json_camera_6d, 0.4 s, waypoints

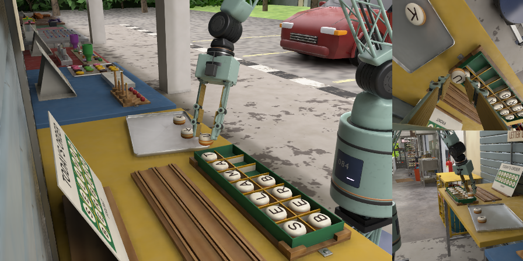R 32 1 1189, -19 98 -2, 90 16 -41, 48. Camera 532, -1 -93 -36
{"arm": {"position": [0.032, 0.001, 1.189], "rotation": [0.402, 0.090, 0.911, 0.897, 0.164, -0.411], "gripper": 0.048}}

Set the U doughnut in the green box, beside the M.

{"arm": {"position": [0.137, 0.043, 1.090], "rotation": [0.333, 0.082, 0.939, 0.932, 0.119, -0.341], "gripper": 0.048}}
